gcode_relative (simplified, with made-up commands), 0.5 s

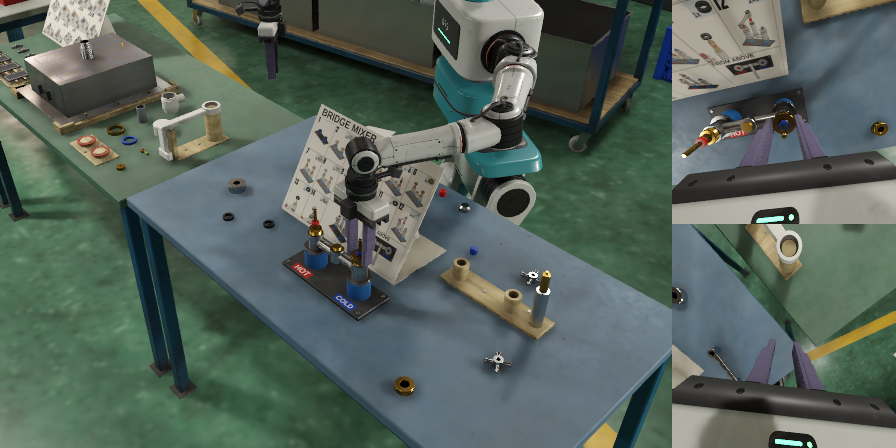R 582 -274 198, 0 0 -100, -30 -95 0, 32. L 493 534 128, 0 0 -100, -46 89 0, 40. Base. Camera 782 1753 1168, -15 -78 -61, -98 19 0

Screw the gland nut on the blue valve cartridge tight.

T2 G91 G1 X0.2 Y-0.8 Z-0.3 A-0.2 B-0.1 C-63.8 S28.9
